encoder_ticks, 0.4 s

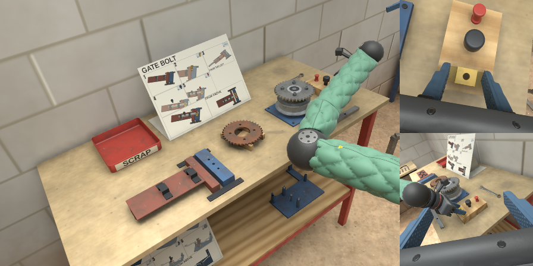R joints 22 50 39 122 -82 88 -5, 565 -549 292, 74 62 -27, 62 -78 -8, 110. L joints 86 1 -81 98 -124 90 72, 697 -331 56, 50 -20 -84, -38 -92 0, 49. Torso joints 485. Base. Camera 423 875 767, 52 -59 -62, -81 -58 -12
2299,2615,2493,3439,1115,3053,1988,110,3032,2054,1127,3167,637,3070,2871,49,485,0,0,2048

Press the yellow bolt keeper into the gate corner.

2299,2615,2493,3439,1115,3053,1988,110,3032,2054,1128,3166,638,3071,2871,9,485,0,0,2048
